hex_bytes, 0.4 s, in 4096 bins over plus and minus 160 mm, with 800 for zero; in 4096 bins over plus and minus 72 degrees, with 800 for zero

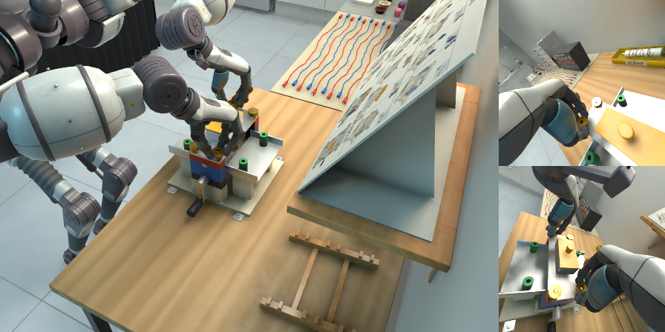R -70 628 728, 1 100 0, 86 0 52, 15, tips 20 40 152, 34 75 154, 9 77 154. L -40 628 924, 0 100 1, -85 0 -53, 16, tips 21 -39 152, 34 -76 154, 9 -75 154. Base. Camera 1607, 1 68 73, 100 -1 0

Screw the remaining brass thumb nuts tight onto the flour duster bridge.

7FD800822800800800FEF80E8457D97F47DF7ED8027E27F080280081E800800800FEA800800800800800800800800800800800800
